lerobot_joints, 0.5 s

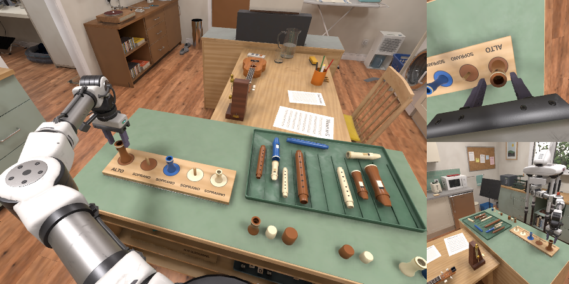R joints -62 93 94 56 -94 -89 19, 792 375 117, 0 0 -100, 22 97 0, 53. Torso joints 669. Base. Camera 253 4 645, 72 3 -69, 5 -100 0
{"j1.pos": -62.3, "j2.pos": 92.9, "j3.pos": 93.5, "j4.pos": 56.4, "j5.pos": -94.4, "j6.pos": -88.8, "j7.pos": 19.0, "grip.pos": 48, "t1.pos": 669.2, "forward.pos": 0.0, "left.pos": 0.0, "turn_left.pos": 0.0}

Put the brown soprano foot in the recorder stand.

{"j1.pos": -70.9, "j2.pos": 96.8, "j3.pos": 90.5, "j4.pos": 81.0, "j5.pos": -97.0, "j6.pos": -90.4, "j7.pos": 16.9, "grip.pos": 35, "t1.pos": 670.1, "forward.pos": 0.0, "left.pos": 0.0, "turn_left.pos": 0.0}
